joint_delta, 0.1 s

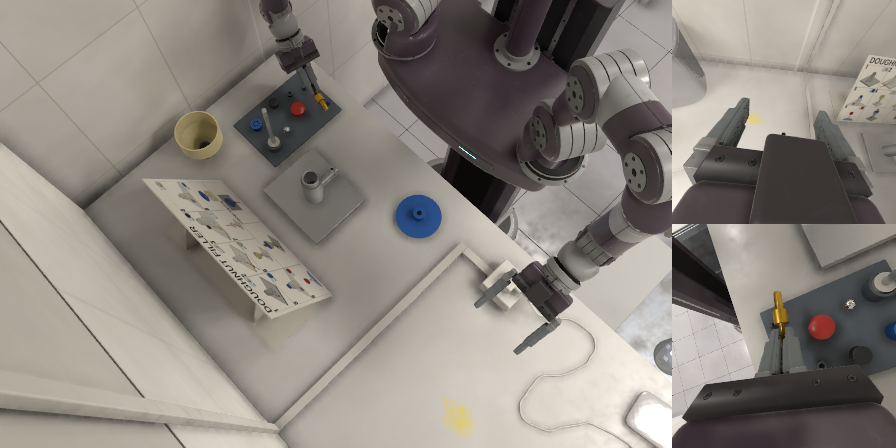R joints 79 74 24 80 20 39 5, 148 -405 67, 10 58 -80, 97 -23 -4, 7. L joints 60 7 51 125 -65 -59 -3, 347 333 351, 85 -10 -52, -12 -99 0, 94. Torso joints 864. Base. Camera 664 305 1506, -20 -26 -95, -72 70 -4

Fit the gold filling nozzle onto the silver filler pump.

R504466533547581466506494 L500500500500499500500500 B500500500
